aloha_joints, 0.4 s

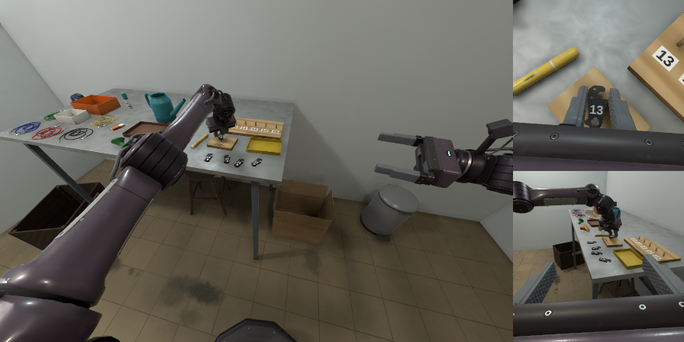R joints 9 62 20 105 -62 42 -129, 498 -269 205, 39 92 -8, 92 -38 13, 110. L joints 89 2 -49 10 -46 -56 -86, 814 237 46, 49 33 -81, 55 -83 0, 26. Torso joints 615. Camera 139 5 452, 73 7 -68, 9 -100 0
[1.546, 0.043, -0.856, 0.179, -0.809, -0.982, -1.497, 0.24, 0.161, 1.078, 0.355, 1.836, -1.089, 0.739, -2.257, 1.00, 0.615]

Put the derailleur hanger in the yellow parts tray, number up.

[1.544, 0.071, -0.768, 0.253, -0.815, -1.078, -1.533, 0.00, 0.161, 1.079, 0.354, 1.836, -1.089, 0.739, -2.258, 1.00, 0.615]
